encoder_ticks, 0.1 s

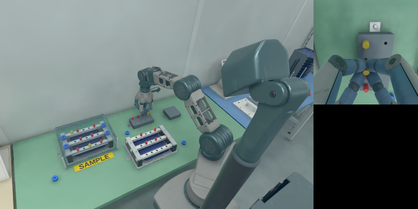R joints 50 -61 45 68 -1 67 -122, 648 -34 78, 0 0 -100, -69 73 0, 7, tips 0 -12 158, 13 0 157, 0 14 158, -13 0 158. Torso joints 549. Base. Camera -150 453 921, 62 -45 -64, -52 -85 10
2614,1359,2564,2820,2041,2808,659,7,0,-12,158,13,0,157,0,14,158,-13,0,158,549,0,0,2048

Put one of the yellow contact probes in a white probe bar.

2623,1326,2505,2855,2041,2832,685,0,0,-7,155,6,0,153,0,6,154,-5,0,153,549,0,0,2048
